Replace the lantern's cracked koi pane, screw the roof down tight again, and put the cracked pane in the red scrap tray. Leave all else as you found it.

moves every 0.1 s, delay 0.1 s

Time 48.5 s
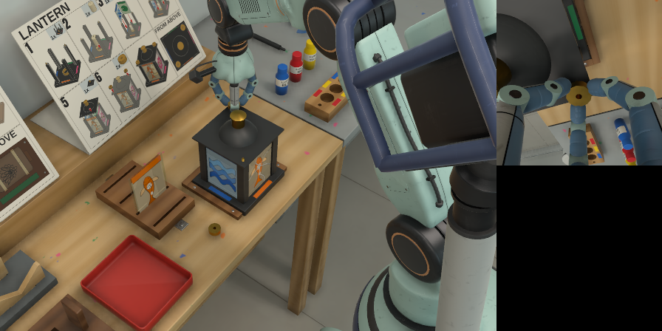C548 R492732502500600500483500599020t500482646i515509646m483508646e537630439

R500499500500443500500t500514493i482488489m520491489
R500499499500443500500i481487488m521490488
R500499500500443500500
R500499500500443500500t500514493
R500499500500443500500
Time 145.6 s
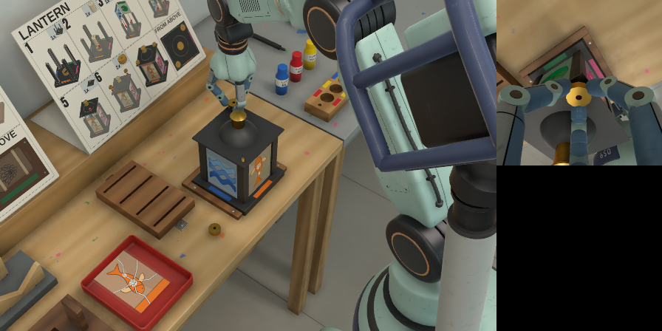C548 R492731503500600500596500472019t500482646i514509646m483509646e537630439

R500500499500534500500
R500500499500520500500
hold
hold
Rt500511495i485494493m514489492
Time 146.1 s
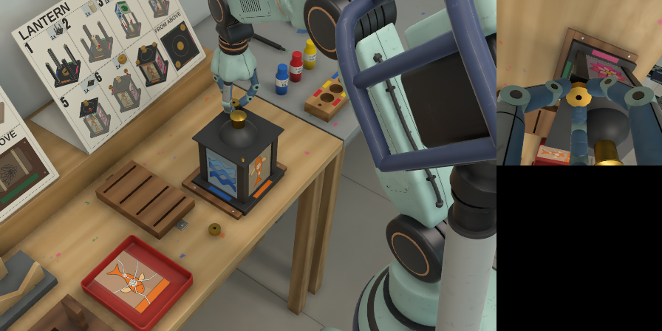C548 R493731503500600500569500428019t500482646i514509646m483509646e537630439

Rt500504499i495498498m505496498
R499499499t500499500i501501500m499500500
R499500499500497500500t500497500i502502500m497501500
R500500499500486500500t500495499i503503499m496502499
R500500500500473499500t500494500i505503500m495503500
R500499500500460500500t500496500i505503500m497502500
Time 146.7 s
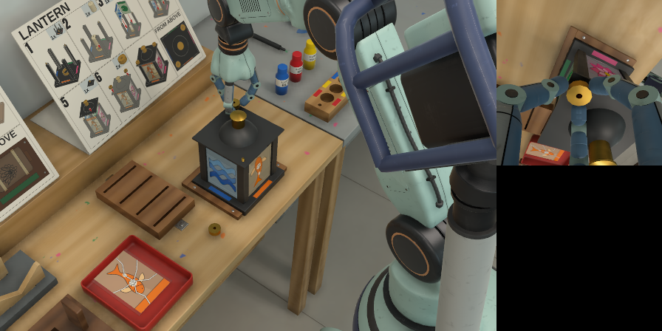C548 R492731502500600500579500439028t500477646i518511646m480511646e537630439

R500500500500449500500
R500500500500445500500i501500500
R500499500500446500500
R500499500500445500500
R500499500500446500500
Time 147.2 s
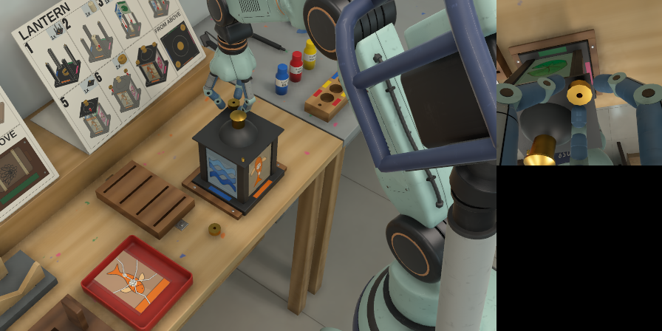C548 R492731502500600500595500530034t500474646i522512646m478512646e537630438

R500500500500445500500
R500500500500446500500
R500500500500445500500
R500500500500445500500
R500500500500445500500
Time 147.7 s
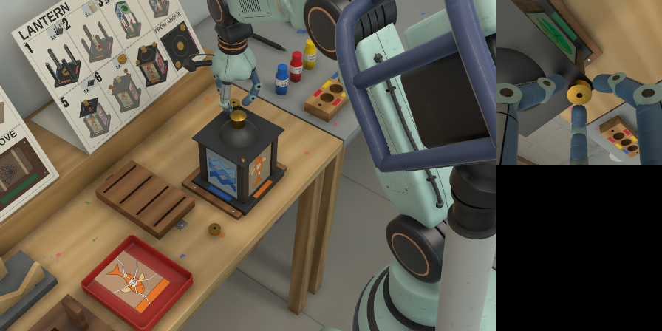C548 R492731502500600500511500599034t500474646i522512646m478512646e537630438

R500500500500446500500
R500500501500445499500
R500500501500446499500
R500500500500445500500
R500500499500445500500
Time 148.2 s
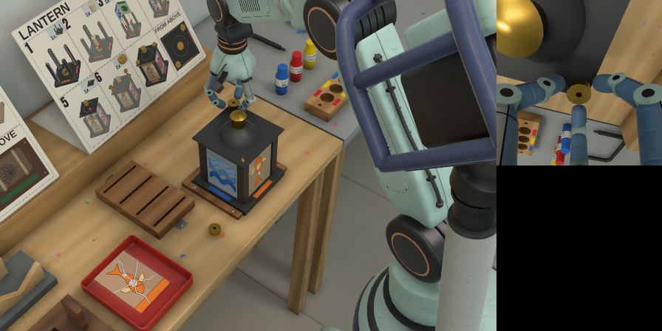C548 R492731503500600500426500567034t500474646i522512646m478512646e537630438

R500500500500446499500
R500500500500445499500
R500500500499445500500
R500500500499445500500
R500500500500446500500
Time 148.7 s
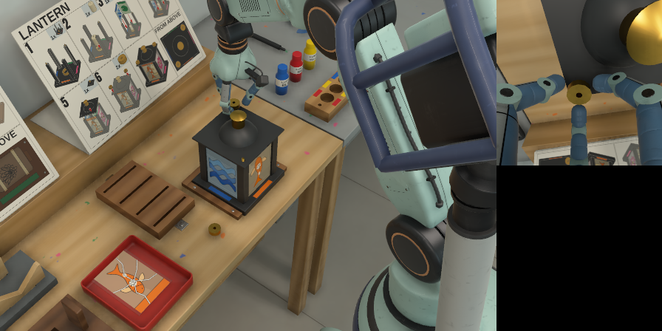C548 R492731502500600500405500470034t500474646i522512646m478512646e537630438

R500501500500445500500
R500501500500446500500
R500501500500446500500
R500500500500447500500
R500500500500446500500
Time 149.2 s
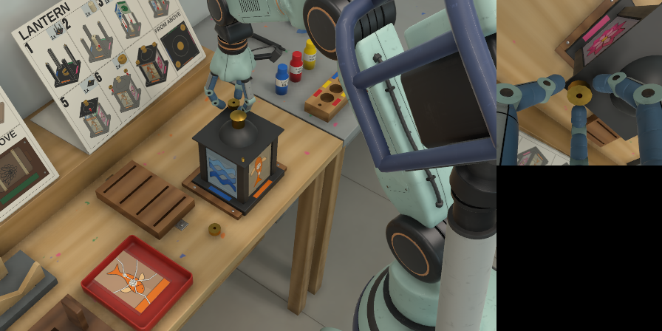C548 R492731502500600499477500403034t500474646i522512646m478512646e537630439

R500501500500454500500
R500501500500466500500
R500500500500480500500
hold
hold
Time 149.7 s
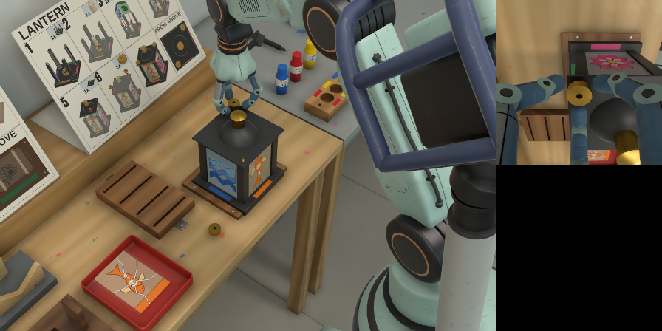C548 R492731502500600500540499408034t500474646i522512646m478512646e536630439

hold
Rt500504500i496498500m504498500
hold
R500500500500501500500t500504500m504498500
Rt500504500i496498500m504498500
Rt500504500m504498500
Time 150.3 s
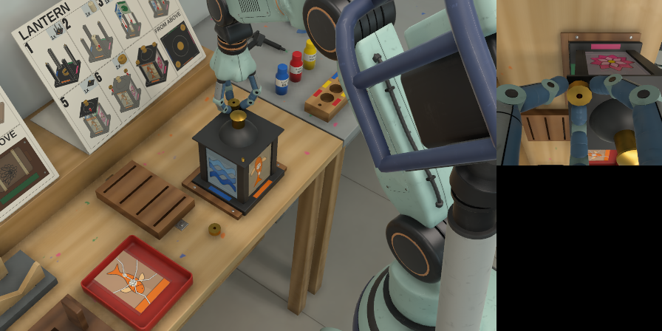C548 R492731502500600500539500408026t500479646i518510646m482510646e537630439

R500500500500503500500t500504500i499499500m500501500
R500500500501514500500t500502499i497498498m504498498
R500501500501526500500t500508496i489494494m511493494
R500500500500539500500t500513493i482490490m518488489
R500500500500550500500t500515492i480490489m520487488
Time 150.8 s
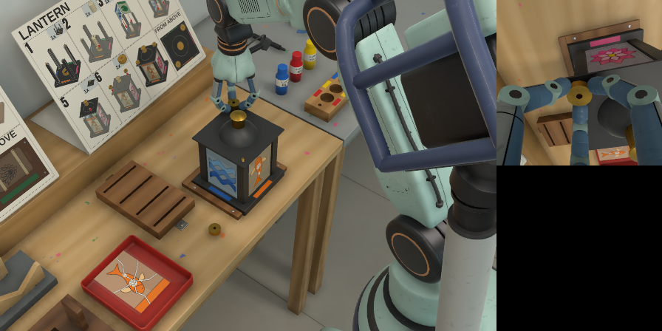C548 R492731502500600500511500401021t500482646i516509646m484510646e537630438

R500500500500554500500m519487489
R500499500500554501500t500514493m518487489
R500499500500554501500
R500499500500555500500
R500500500500556500500
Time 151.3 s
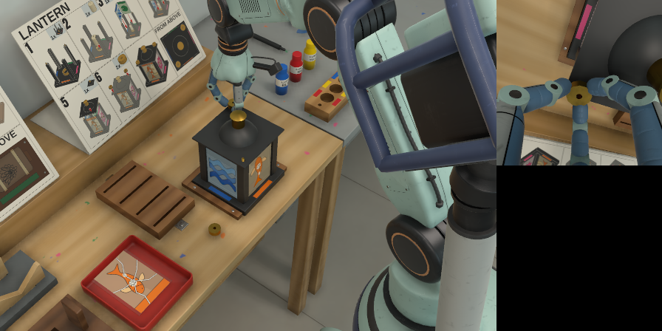C548 R492731502500600500421500438019t500482646i515509645m485510646e537630438

R500500500500555500500
R500499500500554500500
R500499500500555500500
R500500500500555500500i482490490m517486489
R500500500500554501500
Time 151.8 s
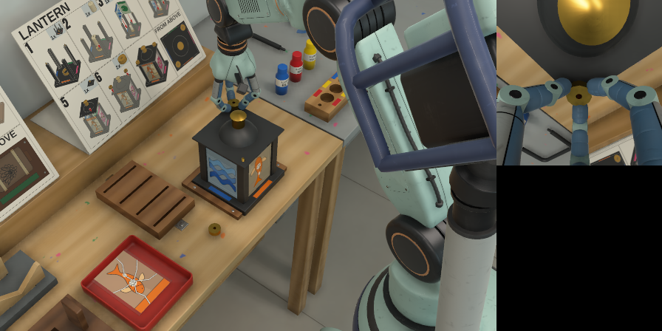C548 R492731502500600500408500538019t500482646i515509645m485510646e536630439

R500499500500554501500
R501499500500556500500
R500500500500555500500
R500500500500555500500
R500499500500555500500
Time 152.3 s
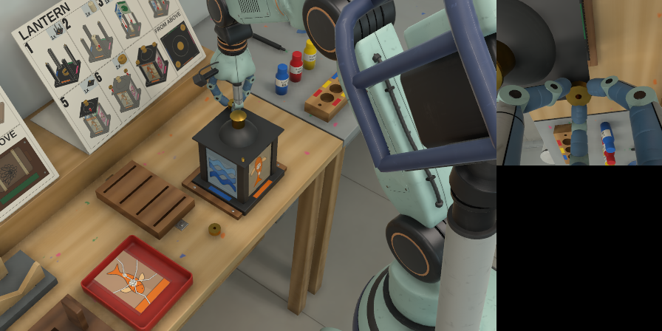C548 R492731503500600500486500599019t500482646i515509645m484509646e536630439

R500499500500555500500
R500500500500555500500
R500500499501555500500
R500499499501555500500
R500499500500555501500
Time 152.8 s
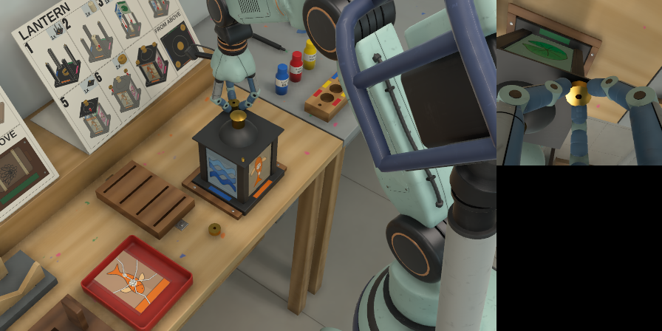C548 R492731502500600500585500553019t500482646i515509645m484509646e536630439

R500500500500554501500
R500500500500554500500
R499499500500555500500
R499499500500554500500
R499500500500546500500
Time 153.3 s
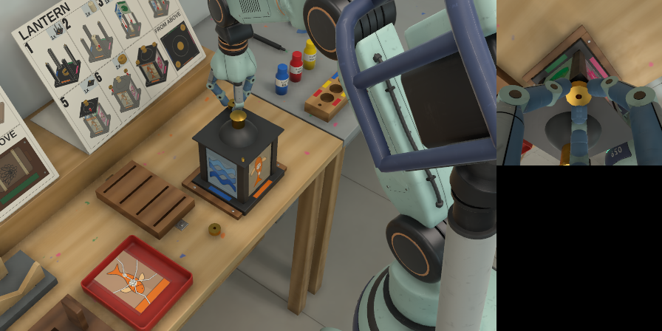C548 R492732502500600500589500454019t500482646i515509645m484509646e537630439

R499500500500535500500t500515493i484489491m518486489
R499499500500519500500
hold
hold
Rt500512495i487492493m513489492
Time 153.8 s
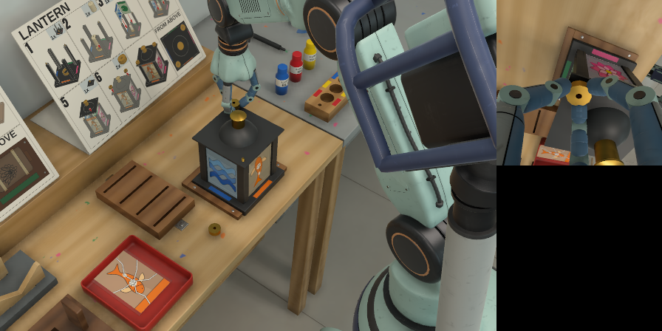C548 R492731502500600500569500428020t500482646i515509646m484509646e537630439

Rt500504498i495497498m505496498
Rt500499500i501501500m499501500
R500500500500497500500t500497500i503502500m497501500
R500500500500486500500t500495500i504502500m496502500
R500500500500472500500
R500500500500459500500t500498500
R500500500500450500500t500499500i502501500m498501500
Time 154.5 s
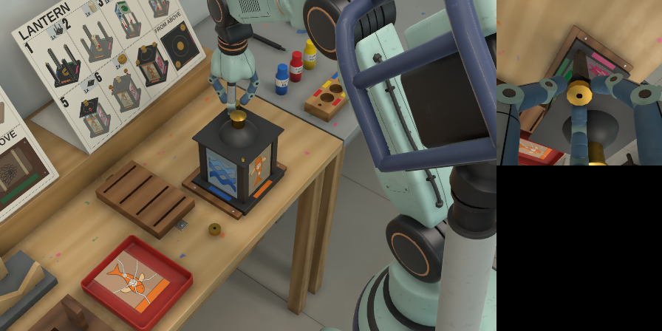C548 R492731502500600500587500451030t500476646i520511646m480511647e537630439

R500499500500446500500t500499500
R500499500500445500500
R500499500500445500500t500499500
R500499500500446500500
R500500500500445500500
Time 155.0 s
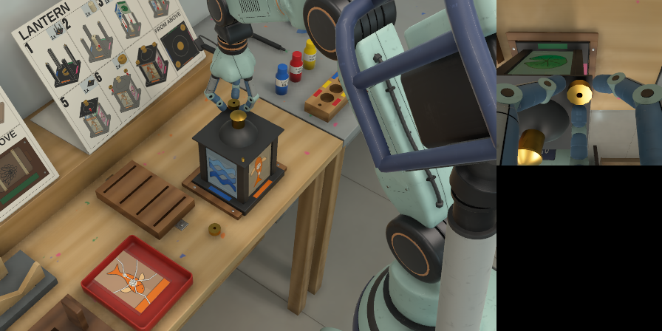C548 R492731502500600500587500549033t500475646i521512646m478512647e537630439

R500500500500444500500
R500500500500445500500
R500500500500445500500
R500500500500445500500
R500500501500445500500
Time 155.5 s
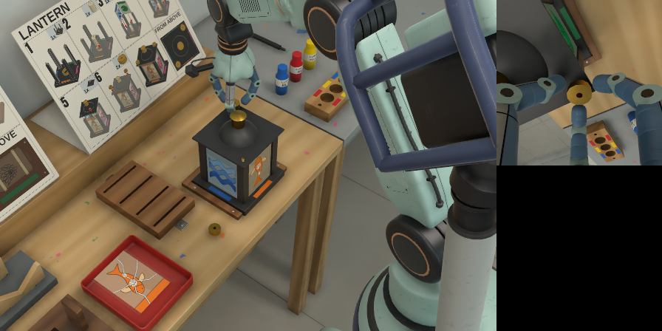C548 R492731502500600500501500600033t500475646i521512646m478512647e537630438

R500500501500445500500
R500500500500445499500
R500500500500445499500
R500500500500446500500
R500500500500445500500
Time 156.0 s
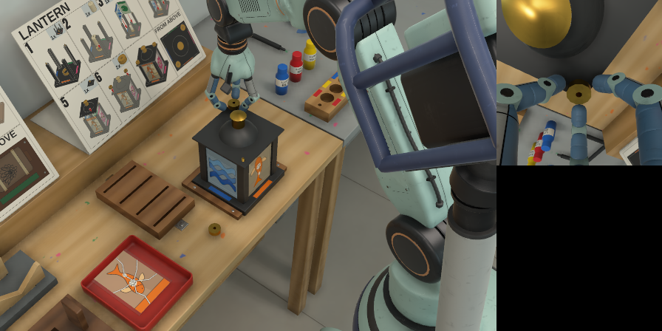C548 R492731503500600500409500542033t500475646i521512646m478512647e537630438

R500500500500445500500
R500500500500445500500
R500500500500446499500
R500500500500446499500
R500501500500445500500
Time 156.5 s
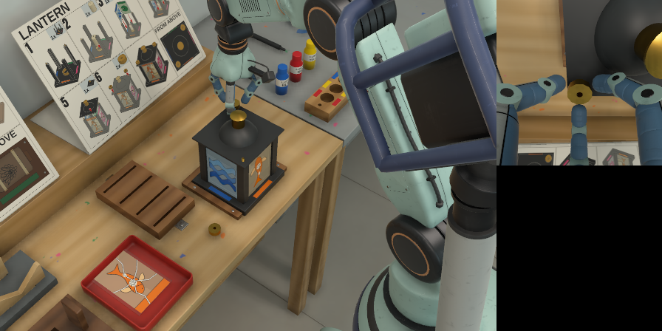C548 R492731503500600500413500451033t500475646i521512646m478512647e537630438

R500501500500446500500
R500500500500446500500
R500500499500445500500
R500501500500447500500
R500501500500455500500
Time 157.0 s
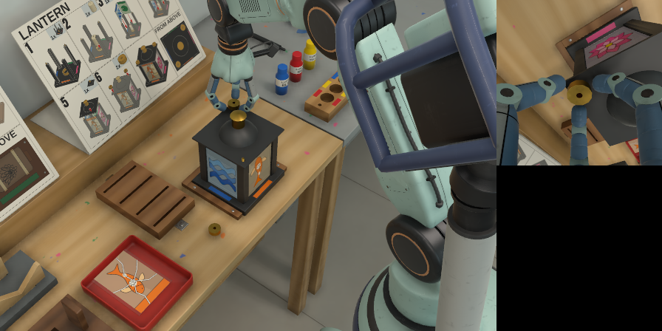C548 R492731502500600500498500400033t500475646i521512646m478512647e537630439

R500501500500464500500
R500500500500480500500
hold
hold
Rt500504500i496498500m504498500
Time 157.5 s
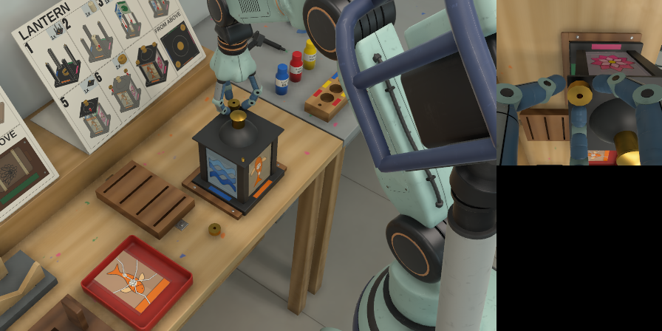C548 R492731502500600500540500408033t500475646i521512646m478512647e537630439

hold
R500500500500501500500t500504500i496498500m504498500
Rt500504500i496498500m504498500
Rt500504500i496498500m504498500
R500500500500503500500t500499500i501500500m505497500
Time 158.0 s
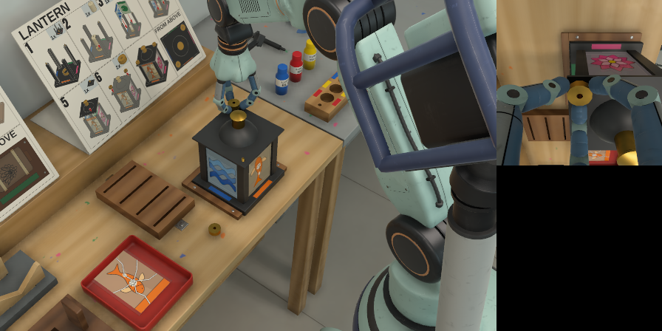C548 R492731502500600500539500408023t500480646i517510647m483510647e537630439

R500500500500514500500t500505498i493496496m507496496
R500501500500527500500t500511495i485492492m514492492
R500500500500540500500
R500500500500549500500t500511495i484493492m513491492
R500500500500554500500t500511495i483493492m514490491
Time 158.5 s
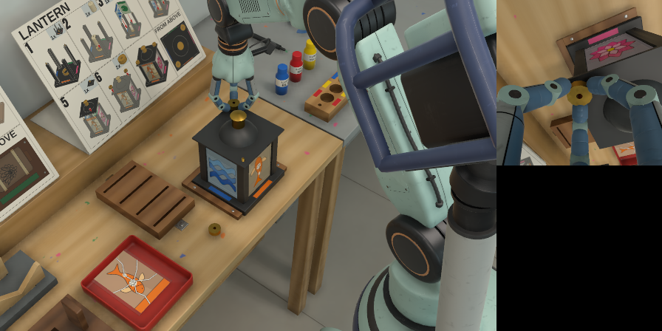C548 R492731502500600500493500400020t500482646i517508646m485510646e537630439

R500500500500555500500t500513494i481492490m516488490
R500500500500555500500t500514493i480491489m518488488
R500500500500555500500
R500499500500555500500i480492489
R500499500500555500500
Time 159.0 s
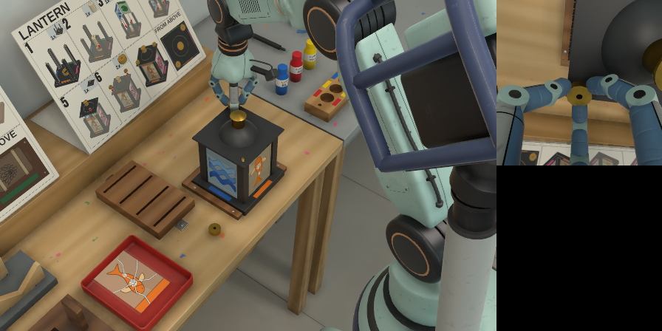C548 R492732502500600500410500456019t500482646i516508646m485509646e537630439

R500500500500556500500
R500500500500555500500
R500499500500554500500
R500499500500555500500
R500500500500554500500i480493489m518487488
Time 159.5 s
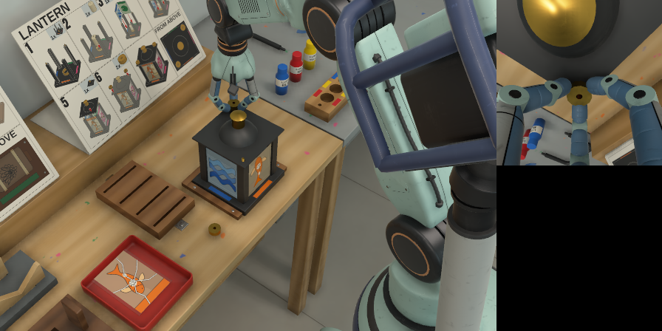C548 R492732502500600500417500556019t500482646i516508646m485509646e536630439

R500500500500555501500
R500499500500555501500
R500499501500555500500
R500500501500555500500
R500500500501554500500
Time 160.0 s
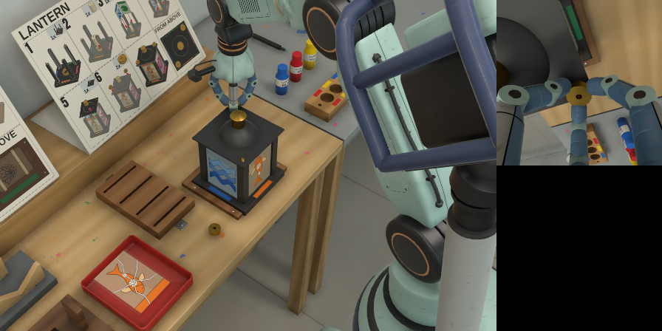C548 R492732502500600500506500600019t500482646i515508645m484509646e536630439

R500499500500556500500
R500499500500555500500
R500500500500554500500
R500500500500555500500
R500499500500554500500
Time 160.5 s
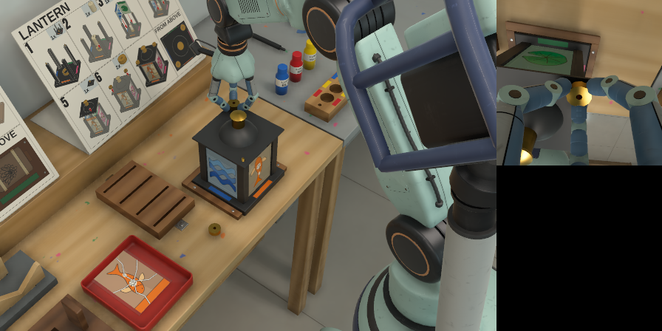C548 R492732502500600500590500544019t500482646i515509645m484509646e536631439

R500499500501555500500
R500500500501555500500
R500499500500553500500
R500499500500547500500
R500500500500536500500
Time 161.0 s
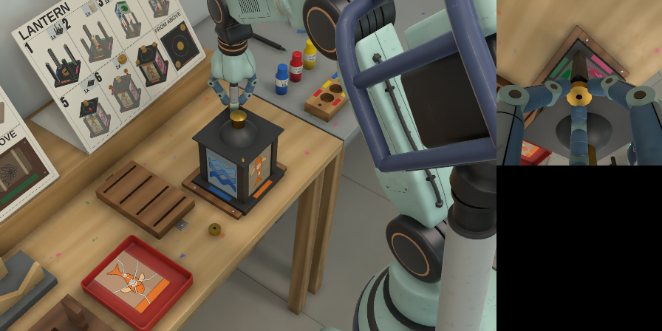C548 R492732503500600500585500447019t500482646i515509645m484509646e536630439

R500499500500520500500
hold
hold
hold
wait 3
Ri481493490
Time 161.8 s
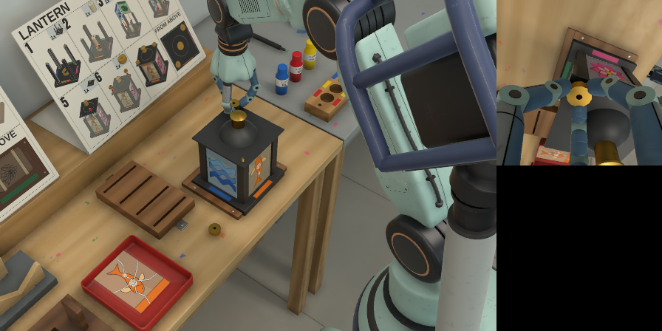C548 R492732503500600500569500428020t500482646i516509646m484509646e536630439

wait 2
Rt500507497i490496496m510493495
Rt500499500i500499500m501500500
Rt500498500i502501500m498501500
R500499500500497500500t500496500i503502500m497502500
R500499500500486500500i503502499m497501499
R500500500500473500500
R500500500500460500500t500498500i502501500m497501500
R500500499500450500500i502501501m498502501
